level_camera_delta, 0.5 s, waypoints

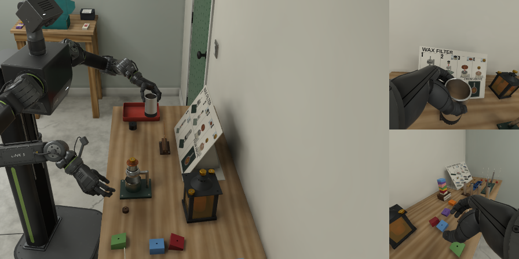R -225 846 891, 63 71 31, 44 0 -90, 39, tips 12 13 105, 20 65 105, 5 65 105, -8 34 55, -18 33 50. L -143 836 1468, 21 63 -75, -96 0 -28, 50, tips 12 -7 105, 18 -69 105, 3 -70 105, -11 -67 102, -23 -66 92. Base. Camera 1096, 4 56 83, 100 -7 0

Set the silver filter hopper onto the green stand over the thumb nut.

R500500500500500500500t500500500i500500500r500500499l500500500 L460503286500522500485t500477497i500512499m500509499r500503500l500500500 B500500500
